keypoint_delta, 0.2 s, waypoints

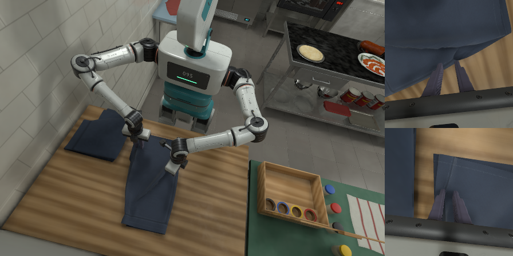R -158 948 476, 0 100 0, 98 0 -20, 20. L 45 887 320, 0 100 1, 48 -1 88, 30. Base. Camera 1805, 12 83 55, 99 -15 0

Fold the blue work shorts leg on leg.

R501501501497500499497501498 L491514491493500501504499496
